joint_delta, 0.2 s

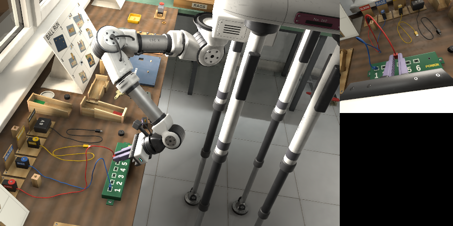R joints -21 102 -126 132 -127 105 -21, 488 312 820, 79 0 -61, -1 -100 0, 11. Torso joints 635. Base. Camera 333 1145 1764, 0 -76 -65, -99 -10 12

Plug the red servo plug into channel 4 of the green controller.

R450476452480481522544489 T499 B500500500
